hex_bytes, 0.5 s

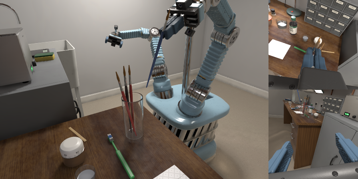R -156 230 1251, 2 7 -100, -93 -37 -5, 94. L 86 73 517, -69 43 -58, -67 -7 74, 6. Camera 391, -2 43 90, 100 5 0

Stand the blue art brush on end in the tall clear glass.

7FE8028048008008000008057FDACD7F3771815FFF
